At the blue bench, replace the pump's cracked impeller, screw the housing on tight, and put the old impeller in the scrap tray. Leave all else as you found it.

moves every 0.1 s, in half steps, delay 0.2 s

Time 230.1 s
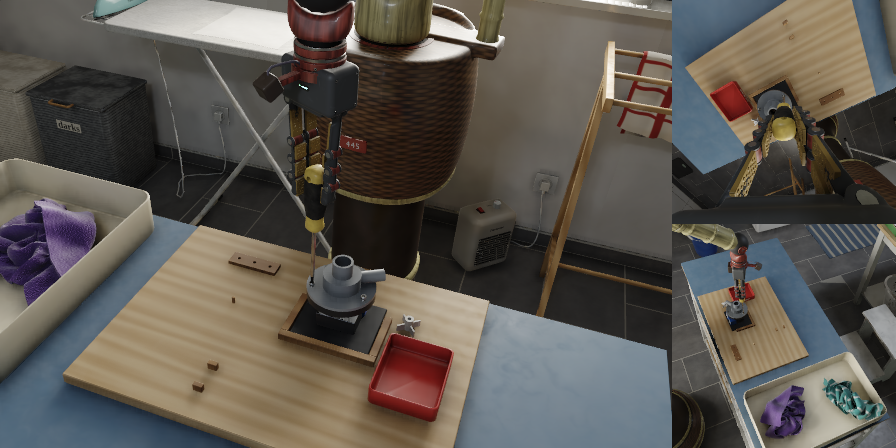C536 R496618437500600501417500556031e518486518

hold
hold
R500492504
R500482500502508500500
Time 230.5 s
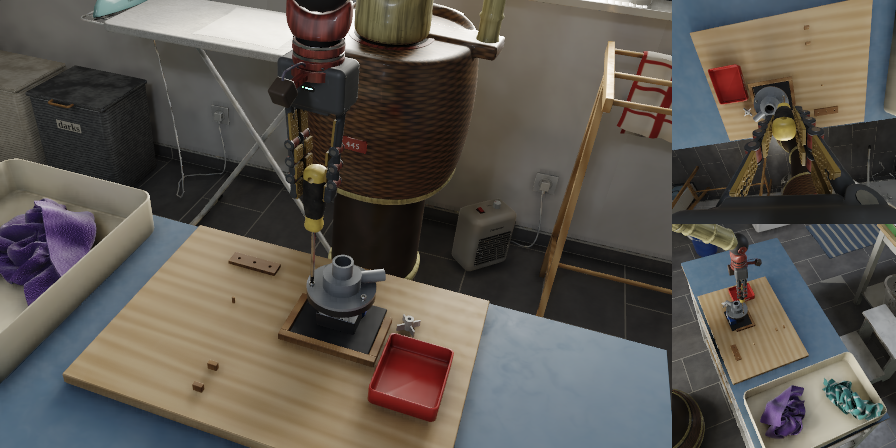C536 R496618437500600500411500546031e518485518

R500482500502550500500
R502488502500594500500
R502494502500616500500
R500494500500618500500
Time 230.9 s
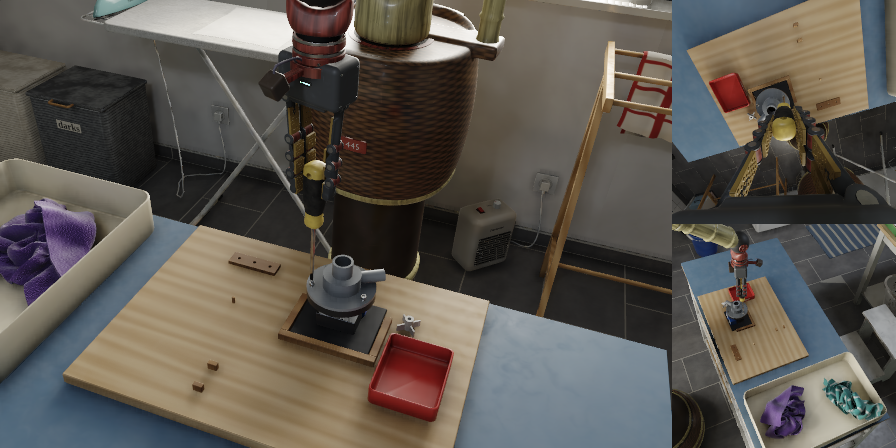C536 R496616437501600501434500575031e518485519

R498496500500618500500
R498498500500620500500
R498498500500620500500
R498496500500620500500
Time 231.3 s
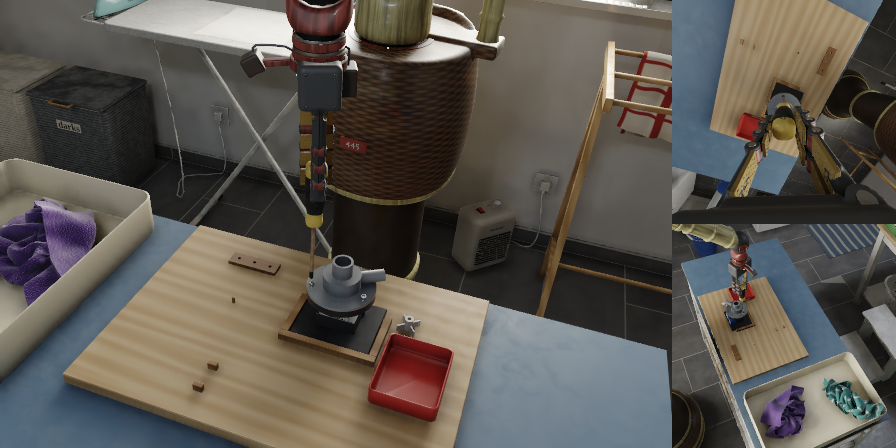C536 R497615436501600500517499599031e518485519

R498496502500620500500
R496496502500620500500
R496496502500618500500
R496496502500618500500
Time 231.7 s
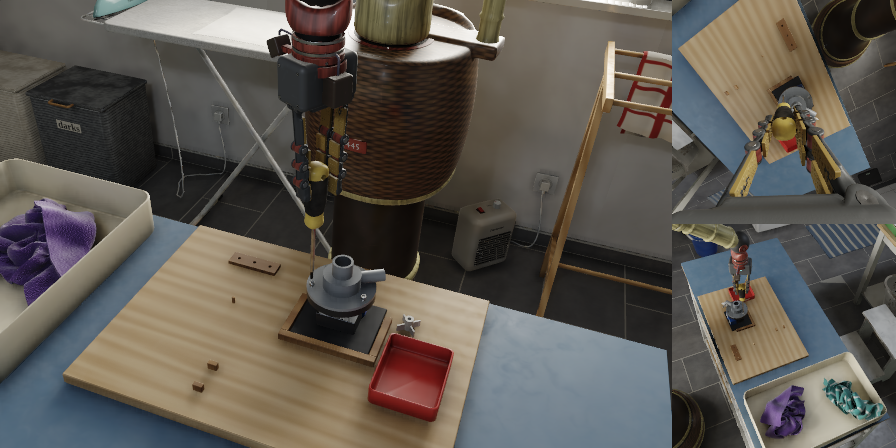C536 R496616435501600499588500548031e518485519

R496496504500620500500
R496496504500620500500
R496496504500620500500
R495496506500620500500
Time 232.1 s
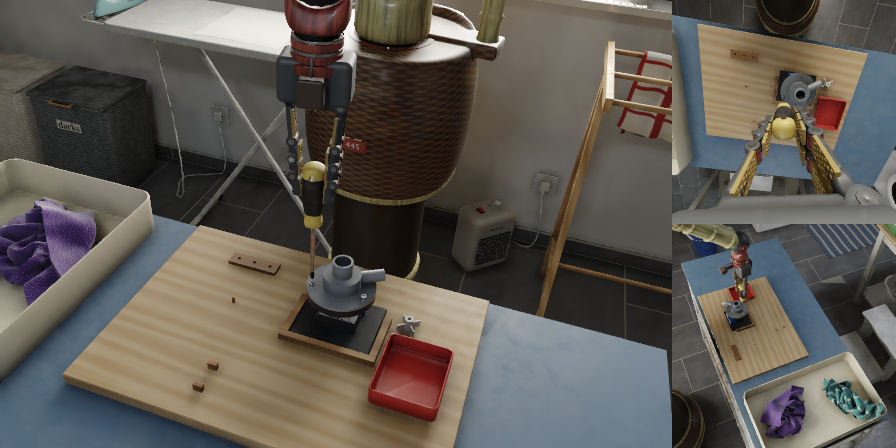C536 R495616435500600499588500452031e518485519

R495496506500620500500
R497496506500620500500
R499496506500620500500
R499496508500620500500
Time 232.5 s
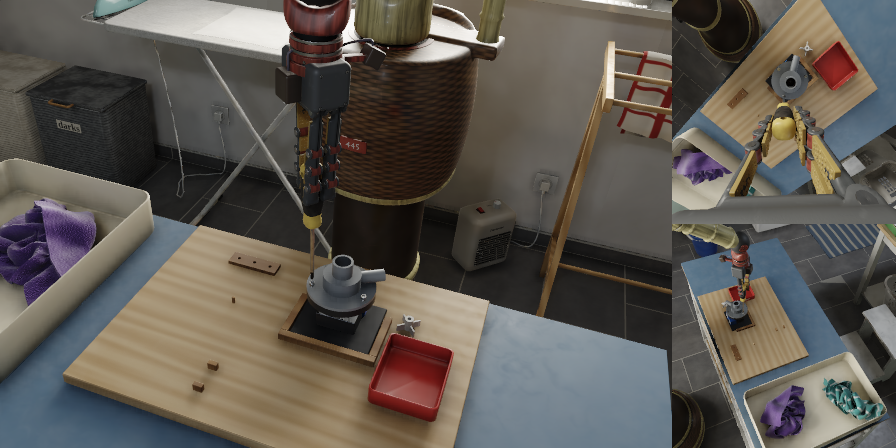C536 R495616436499600500516500401031e518485519

R499496508500620500500
R499496508500610500500
R499496508498570500500
Re495500487
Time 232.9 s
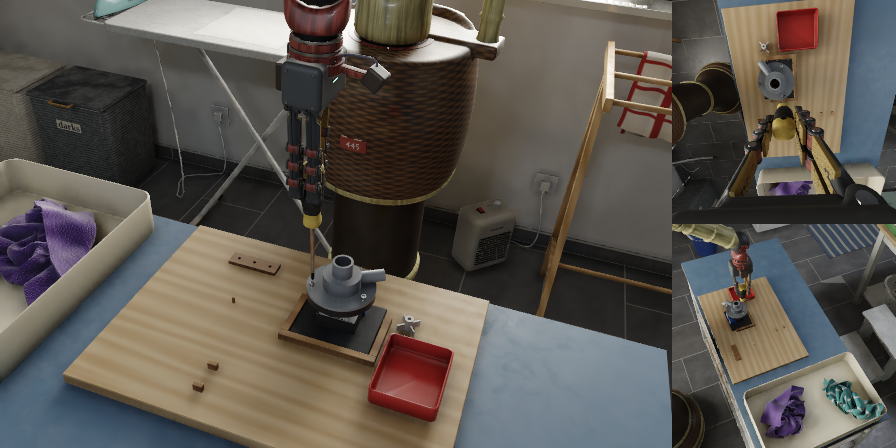C536 R495616436499600501439500421031e518485519

R500496502500504500500
hold
R498496502
hold
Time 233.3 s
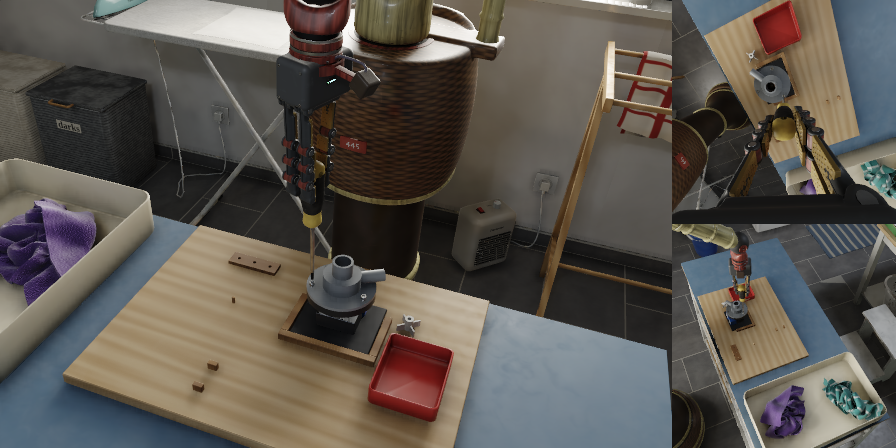C536 R495616436499600501435500424031e518484519

hold
R499508506
R500518504500492500500
R498514502500450500500
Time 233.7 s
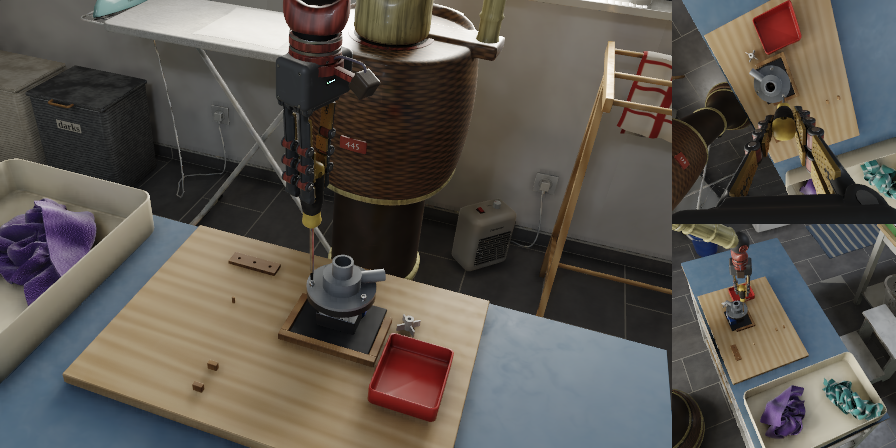C536 R495616437499600500435500424031e518485519

R498504502498406500500
R500504502498384500500
R500502500500380500500
R502502500500380500500
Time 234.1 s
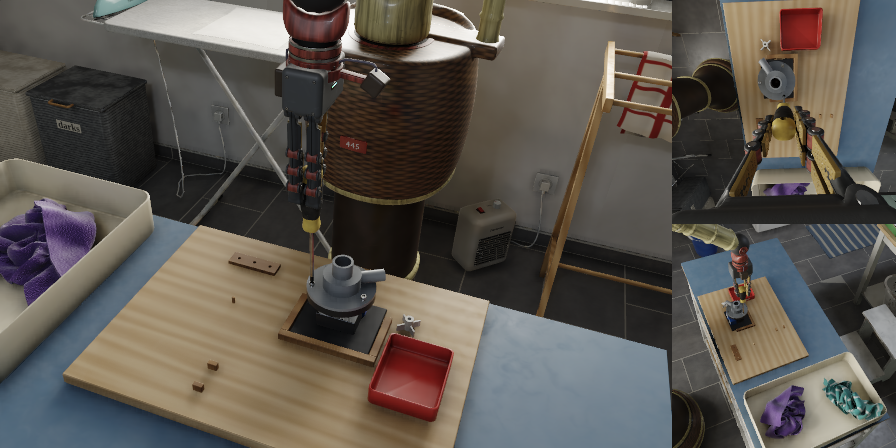C536 R495618436499600499498499400031e517485518

R500502500500380498500
R500504502500378498500
R500504502500378498500
R504504504500380500500
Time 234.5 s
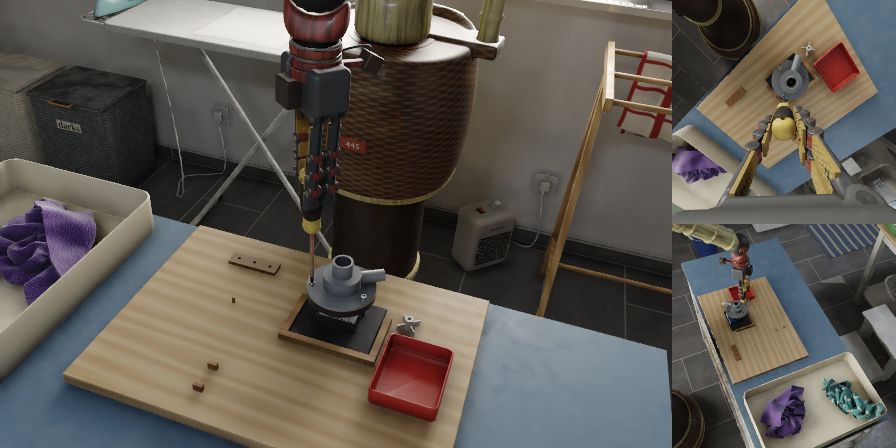C536 R495618435500600499570499428031e517485518

R504504500502380500500
R508504503502380502500
R504504504502378500500
R503504508500378500500
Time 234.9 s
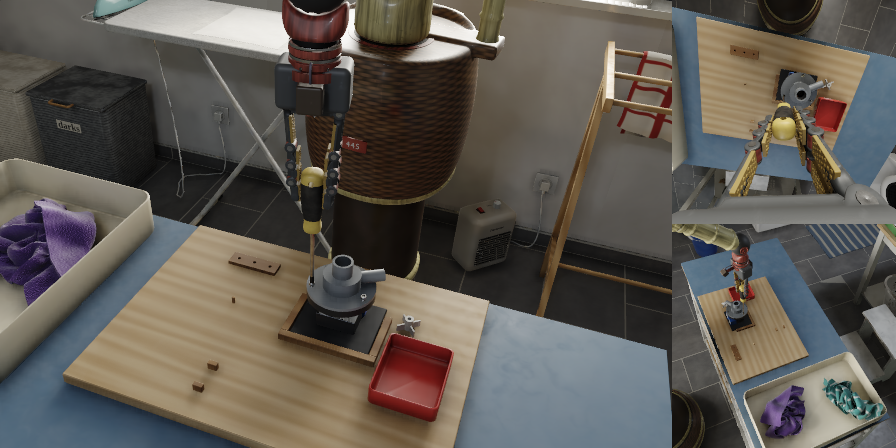C536 R496617434500600499598500520031e517486517

R503504508500380500500
R505504511500380502500
R503504510500378502500
R499504506502378500500
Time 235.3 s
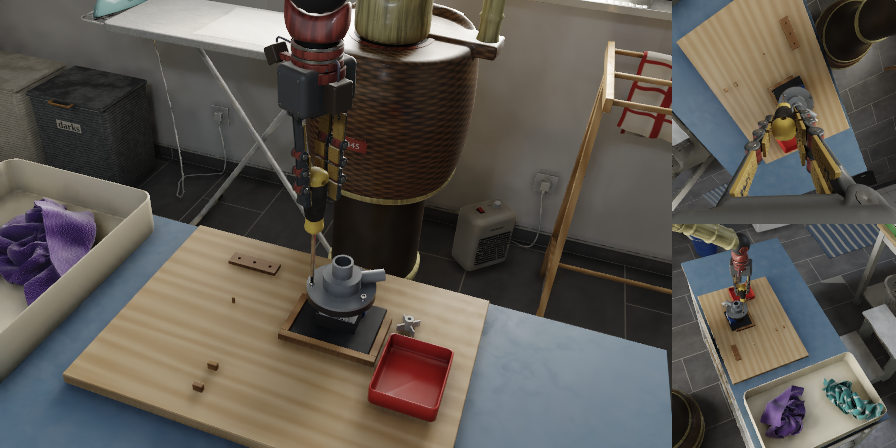C536 R497617435501600499545500589031e518486518

R497504506502380500500
R501504510500380502500
R499504512498378502500
R499504512498378502500
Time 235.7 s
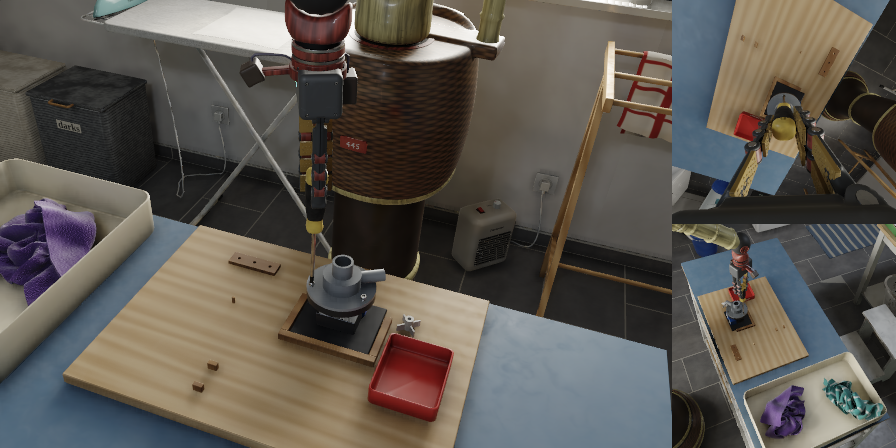C536 R497617436501600501469499595031e518486517

R495504508500388500500
R495504506500430500500
R496504504500474500500
hold
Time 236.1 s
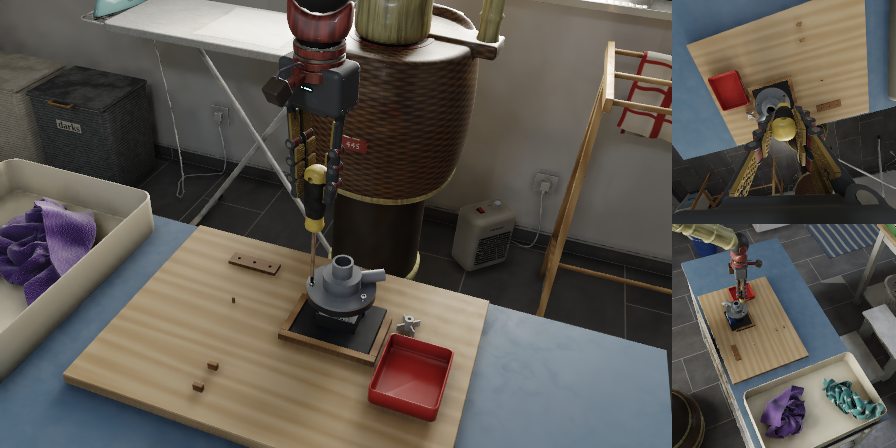C536 R496617437501600502412500547031e518486517

hold
R499498506
R499492506
R500478504
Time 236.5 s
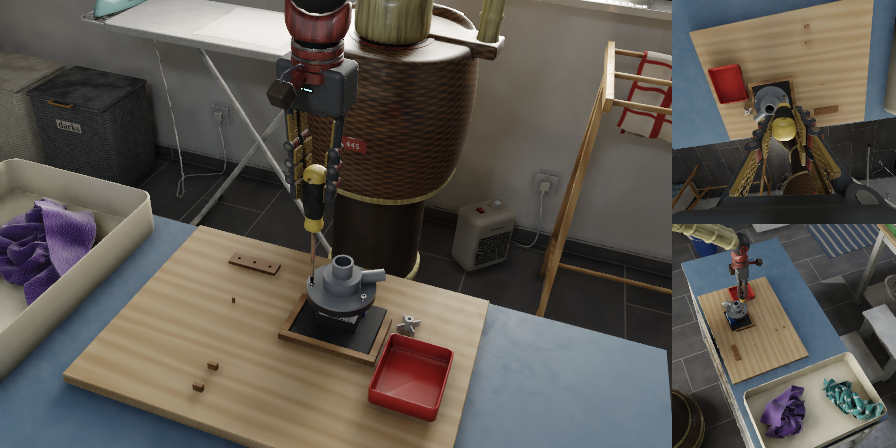C536 R496617437501600501412500547031e518486518

R500466502500504502500
R492468501500522504500
R486480499499546506500
R473494487501572508500
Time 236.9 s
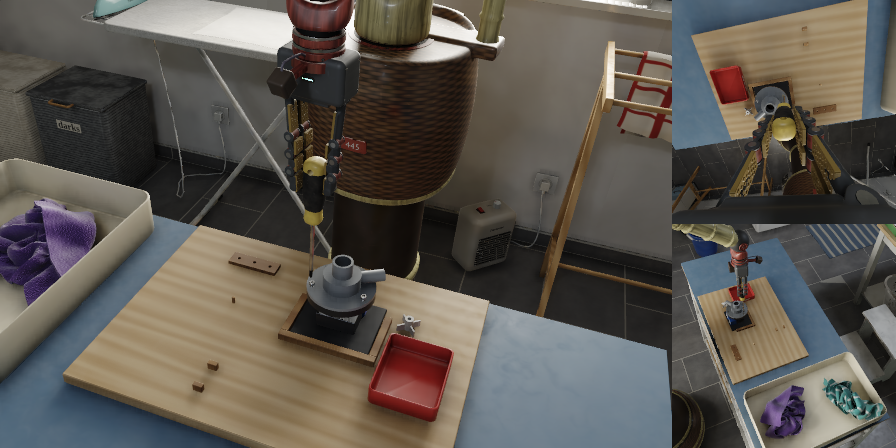C536 R496613437499600501415499553031e518484520

R466508480501592512500
R458516478499604514500
R458518480494608516500
R460516482492608517500
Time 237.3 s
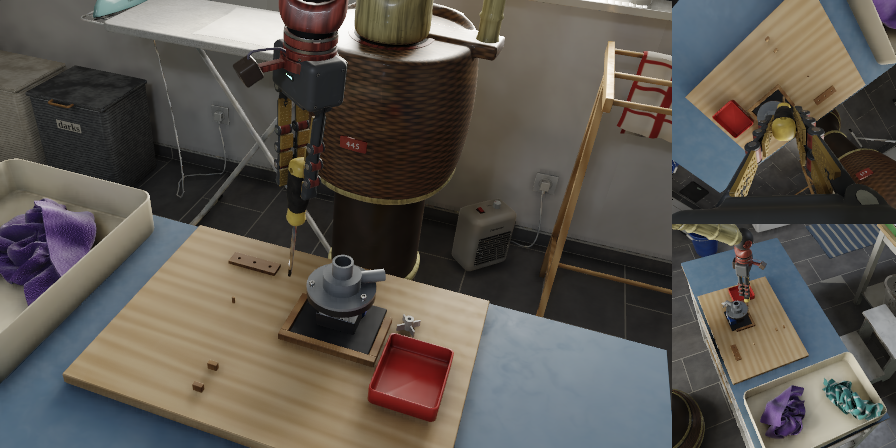C536 R489614432493600504464493593031e517488515

R460516482490608519500
R456516479488608519500
R456520479486606521500
R452522479484606520500
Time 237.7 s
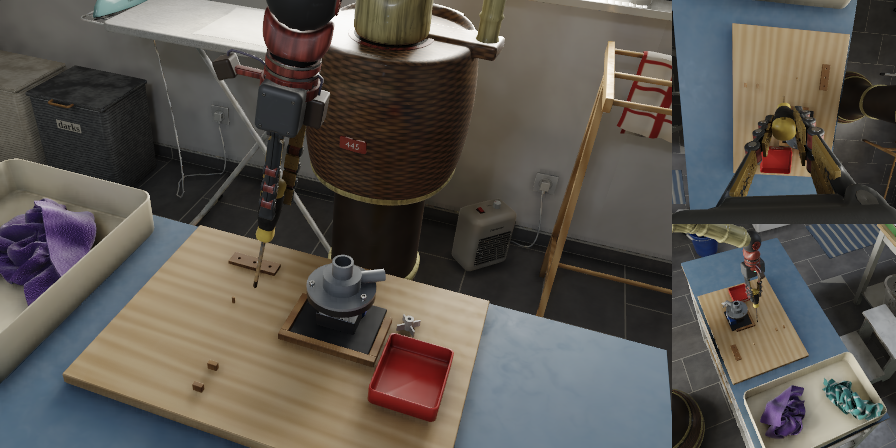C536 R480619427484598507543500590031e515494509

R453520483480606522500
R451518485478606522500
R455518485475604524500
R453518485473604523500
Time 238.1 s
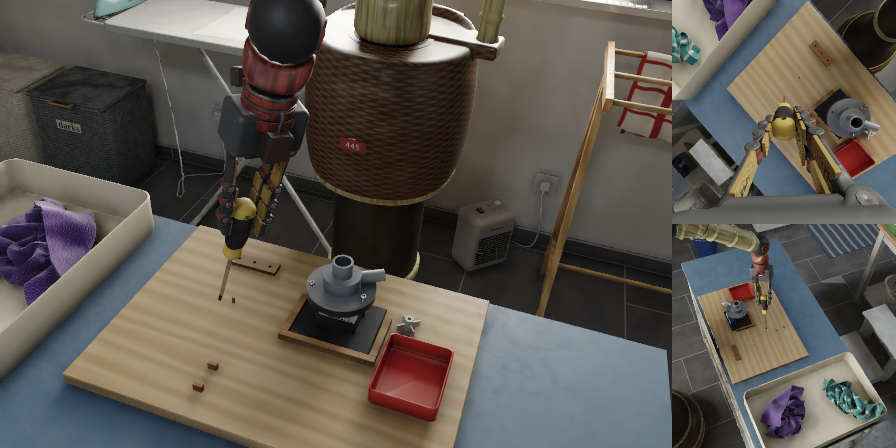C536 R468625422475596511595523521031e512502502

R453520485471604525500
R451520487469602525500
R453520489467600527500
R451518489465600527500
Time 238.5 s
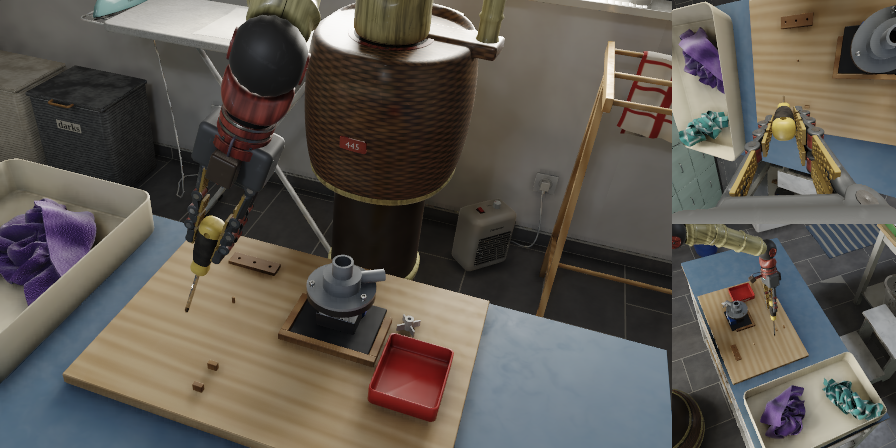C536 R459629419467594514581535453031e509511497

R451518489463600526500
R455520489461598528500
R461522492459594530500e489554471
R464524496461584526500e489552473
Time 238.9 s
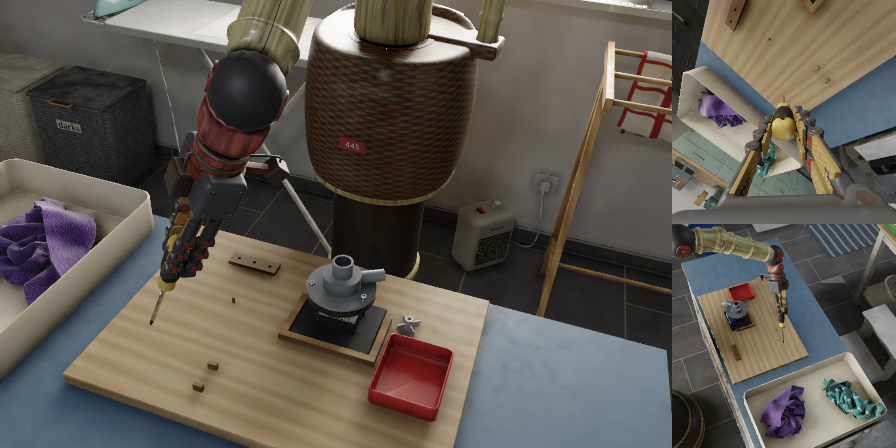C536 R448635415459589517509523403031e506521492

R472526495467568523500e489554475
R482528500478542514500
R490524499489520507500
R498518502496508504500
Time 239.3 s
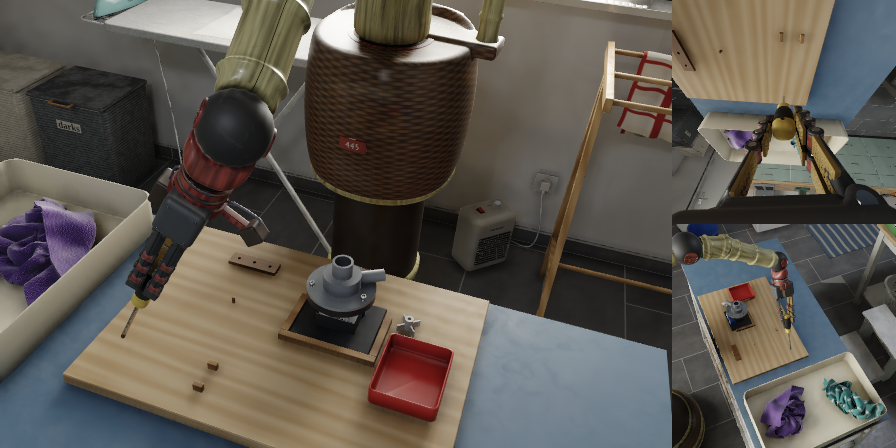C536 R442641414454587518466501406031e504528489

R502512502
hold
R500498504
hold
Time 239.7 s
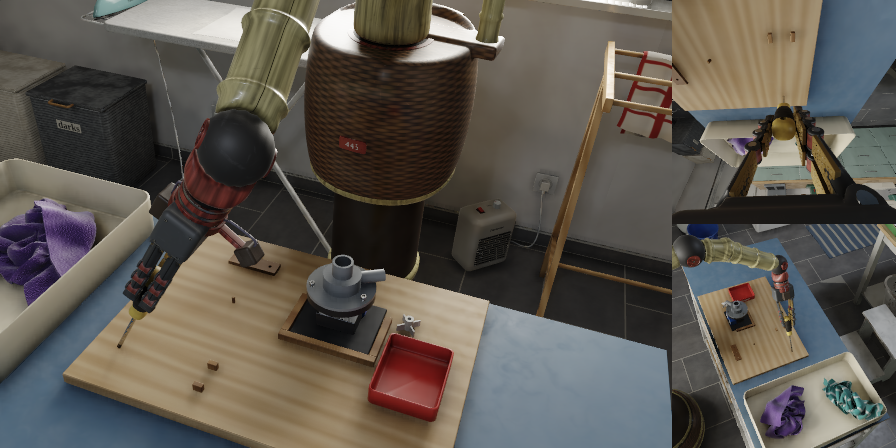C536 R442644413453586518464500407031e504531488

hold
R510502499
R521510496
R533524491
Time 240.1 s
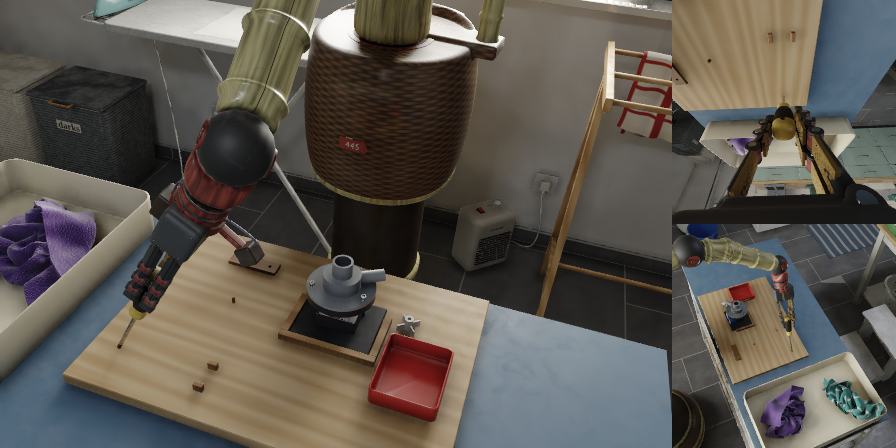C536 R443644413453586518464500407031e504531488

R539534490
R541542488
R541548490
R537554492
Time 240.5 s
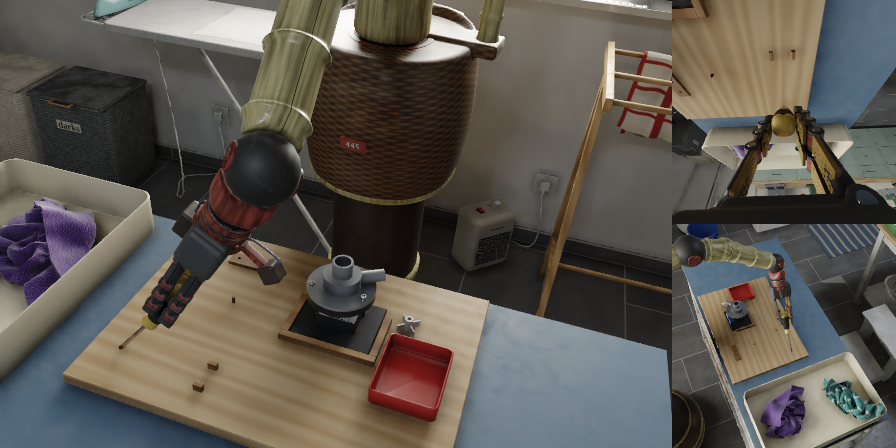C536 R452652409452586519464500407032e508536485

R533556493
R527554495
R522552498
R516548500
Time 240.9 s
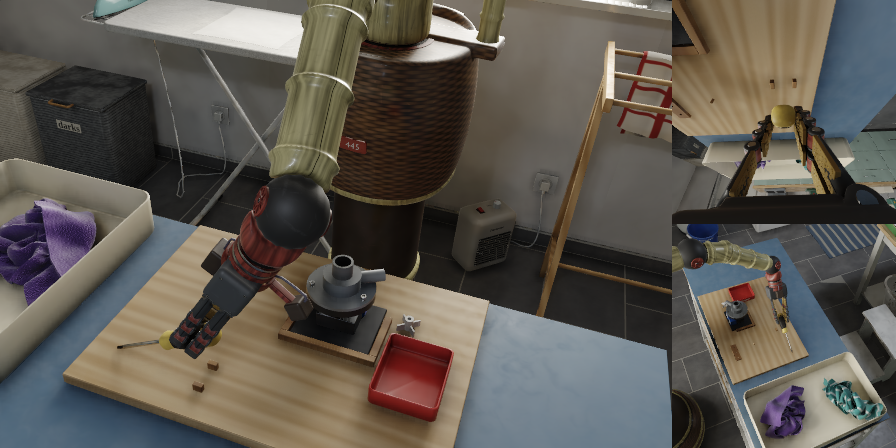C536 R458663407452586519464500407032e512546481

R512544499
R508536501
R506528503
R504518502
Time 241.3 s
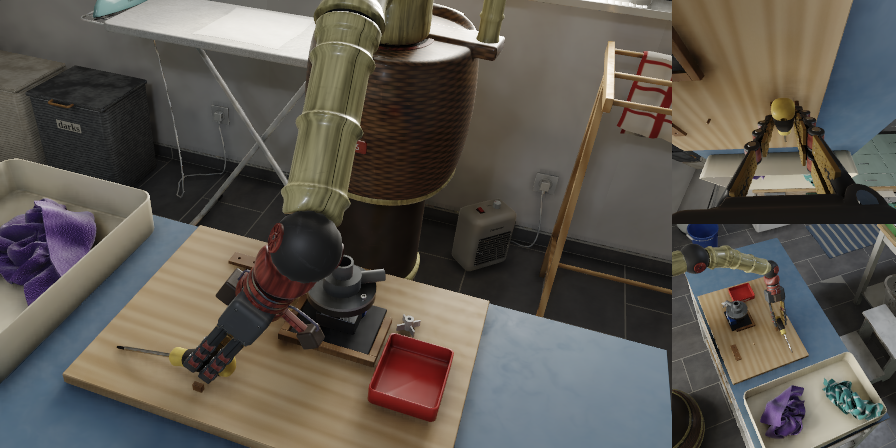C536 R461674406452586519464500407032e513554479

R500510502498500496520
R498504504
hold
hold
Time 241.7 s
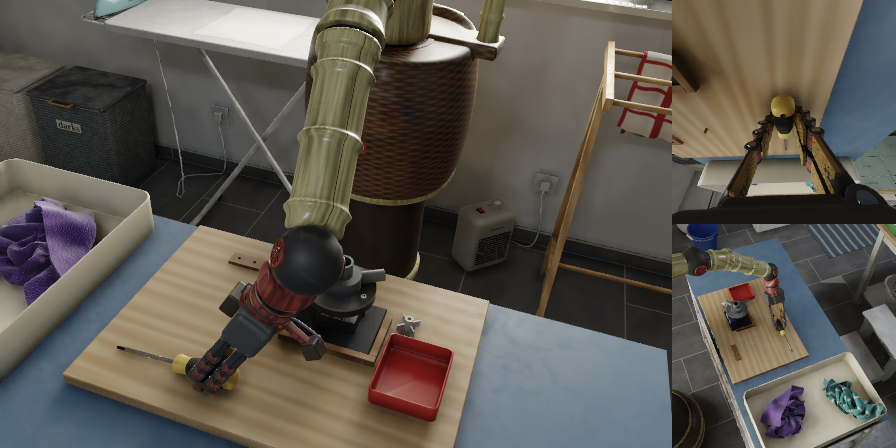C536 R462676406453586519464501407034e513556479

hold
hold
hold
hold
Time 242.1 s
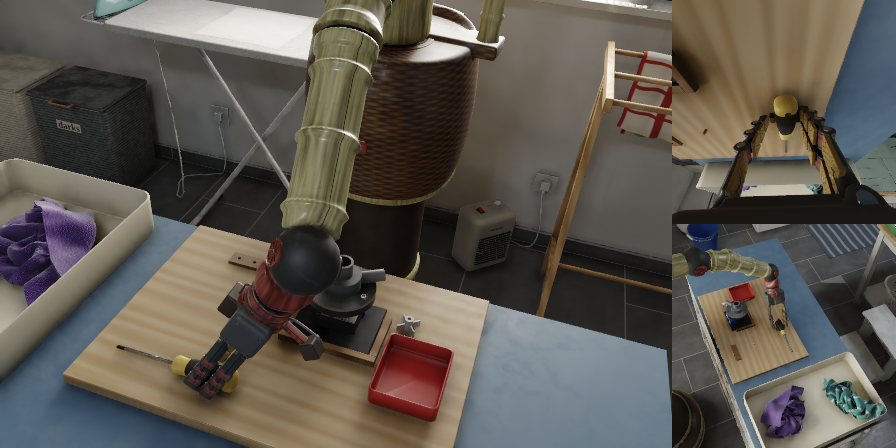C536 R461676406454587518464501407052e513556479

R500488504
R502478504
R507464509500498498500
R516452516501494494503
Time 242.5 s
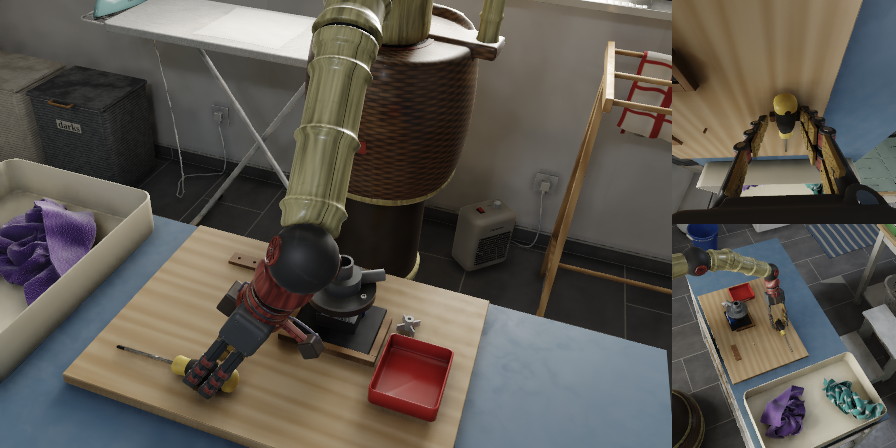C536 R461674406454587518464500407052e513554479

R534444526501488488500
R550440537502484480500
R567440549503478474500
R575442556501474470500
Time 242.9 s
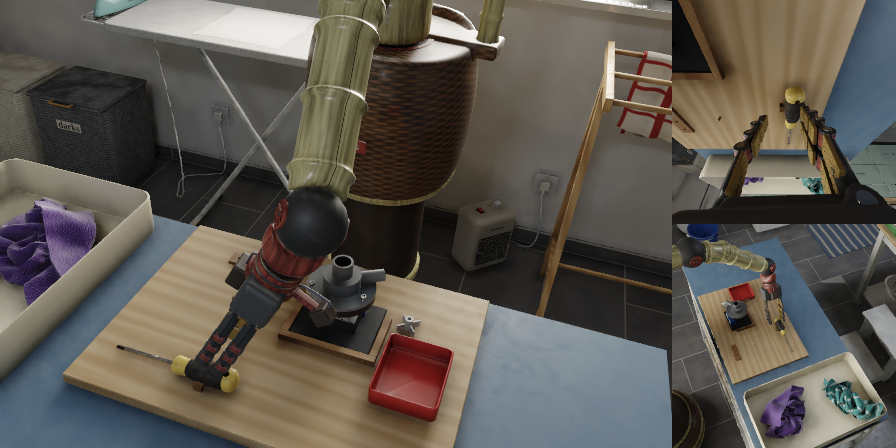C536 R469664411460590515473504404053e514538484

R580448559501472470500
R582454559499472470500
R584456559499472470500
R582454559497472472500
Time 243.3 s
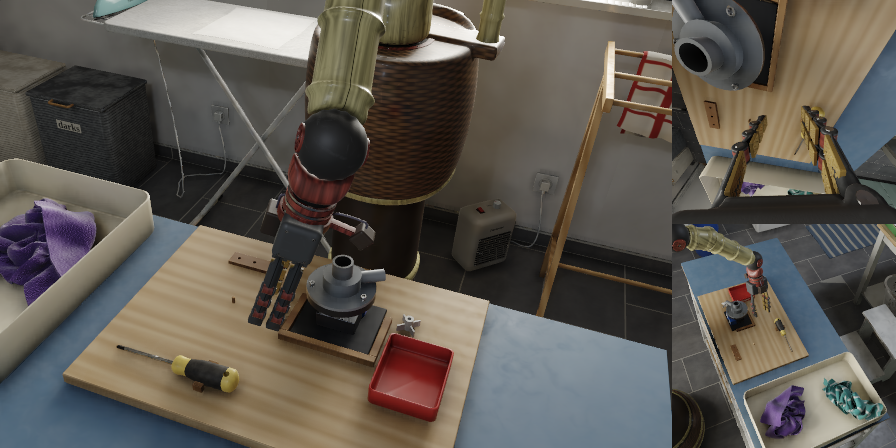C536 R486653423477597508495507400055e518516495

R577454554497472474500
R569456549497474476500
R550466537496482481500
R532478525497490488500
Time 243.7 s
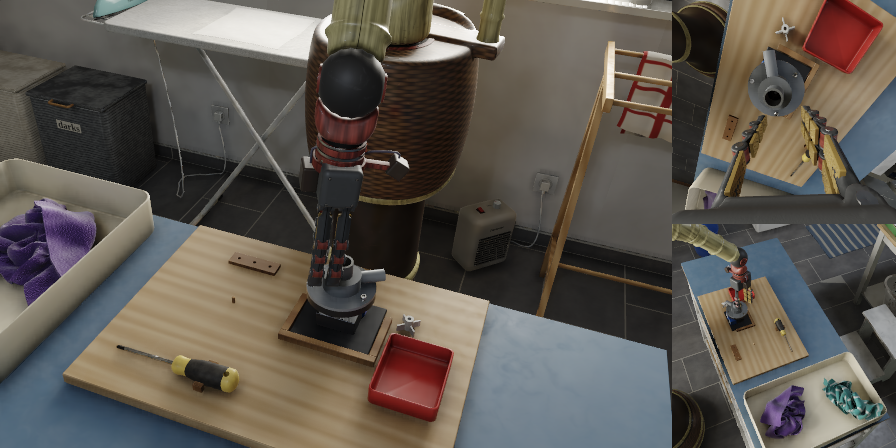C536 R503644434494600501517502401055e521501507

R515490512501494492500
hold
hold
hold
